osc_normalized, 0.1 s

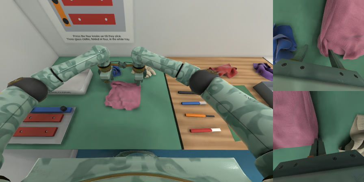R 556 -12 823, -1 1 -100, 100 1 -1, 2. L 557 168 829, 0 -1 -100, -100 1 0, 70. Base. Head 0 55. Camera 168 0 1291, 57 0 -82, 0 -100 0

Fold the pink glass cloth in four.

[0.000, 0.000, 0.000, 0.000, 0.000, 0.000, 0.92, -0.002, 0.003, 0.050, 0.000, 0.001, 0.007, -0.27, 0.000, 0.000, 0.000, 0.000, 0.000]
